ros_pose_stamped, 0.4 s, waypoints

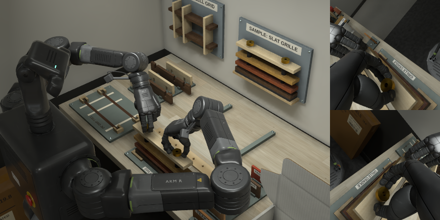R 382 -82 1002, 0 -1 -100, -33 94 -1, 36, tips 15 21 124, 24 73 125, 7 72 126, -10 40 66, -22 39 59. L 379 90 1002, 0 0 -100, 31 95 0, 20, tips 17 -28 124, 24 -62 125, 6 -64 125, -10 -41 58, -22 -41 52. Base. Camera -300 -1000 2040, 46 65 -61, 79 -61 -6
right_pose: {position: {x: 0.3817, y: -0.0823, z: 1.0017}, orientation: {x: 0.167, y: -0.986, z: 0.003, w: 0.000}}
right_gripper: {position: 0.0361}
right_thumb: {thumb_x: 0.0152, thumb_y: 0.0214, thumb_z: 0.1243}
right_index: {index_x: 0.0240, index_y: 0.0725, index_z: 0.1251}
right_middle: {middle_x: 0.0068, middle_y: 0.0725, middle_z: 0.1256}
right_ring: {ring_x: -0.0096, ring_y: 0.0400, ring_z: 0.0657}
right_little: {little_x: -0.0216, little_y: 0.0391, little_z: 0.0595}
left_pose: {position: {x: 0.3790, y: 0.0902, z: 1.0016}, orientation: {x: -0.156, y: -0.988, z: -0.002, w: 0.001}}
left_gripper: {position: 0.0204}
left_thumb: {thumb_x: 0.0165, thumb_y: -0.0278, thumb_z: 0.1241}
left_index: {index_x: 0.0236, index_y: -0.0623, index_z: 0.1249}
left_middle: {middle_x: 0.0059, middle_y: -0.0642, middle_z: 0.1248}
left_ring: {ring_x: -0.0097, ring_y: -0.0411, ring_z: 0.0576}
left_little: {little_x: -0.0215, little_y: -0.0406, little_z: 0.0522}
base: {forward: 0.0000, left: 0.0000, turn_left: 0.000}

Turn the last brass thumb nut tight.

right_pose: {position: {x: 0.3814, y: -0.0815, z: 1.0017}, orientation: {x: 0.546, y: -0.838, z: 0.002, w: 0.001}}
right_gripper: {position: 0.0366}
right_thumb: {thumb_x: 0.0159, thumb_y: 0.0217, thumb_z: 0.1243}
right_index: {index_x: 0.0236, index_y: 0.0727, index_z: 0.1254}
right_ring: {ring_x: -0.0096, ring_y: 0.0401, ring_z: 0.0659}
right_little: {little_x: -0.0212, little_y: 0.0392, little_z: 0.0589}
left_pose: {position: {x: 0.3789, y: 0.0899, z: 1.0005}, orientation: {x: -0.541, y: -0.841, z: 0.000, w: 0.000}}
left_gripper: {position: 0.0055}
left_thumb: {thumb_x: 0.0145, thumb_y: -0.0428, thumb_z: 0.1201}
left_index: {index_x: 0.0226, index_y: -0.0564, index_z: 0.1232}
left_middle: {middle_x: 0.0058, middle_y: -0.0580, middle_z: 0.1227}
left_ring: {ring_x: -0.0097, ring_y: -0.0421, ring_z: 0.0564}
left_little: {little_x: -0.0215, little_y: -0.0414, little_z: 0.0513}
base: {forward: -0.0001, left: -0.0001, turn_left: 0.000}
